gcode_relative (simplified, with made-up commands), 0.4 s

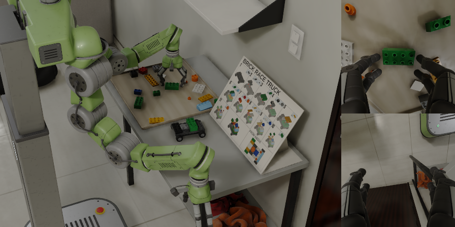R 311 -529 101, 0 0 -100, 14 99 0, 126, tips 18 -74 147, 18 74 147, -18 74 147, -18 -74 147. L 597 308 28, 0 0 -100, -88 48 0, 72, tips 18 44 146, 18 -44 146, -18 -44 147, -18 44 147. Base. Camera -258 -1593 1439, 32 73 -61, 91 -41 0

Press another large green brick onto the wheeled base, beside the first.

T2 G91 G1 X-0.4 Y0.6 Z-4.2 A0.0 B0.0 C0.0 S44.8
T2 M100 (thumb) 0.0 -9.5 -3.3
T2 M100 (index) 0.0 9.4 -2.1
T2 M100 (middle) 0.0 9.4 -2.3
T2 M100 (ring) 0.0 -9.2 -2.3
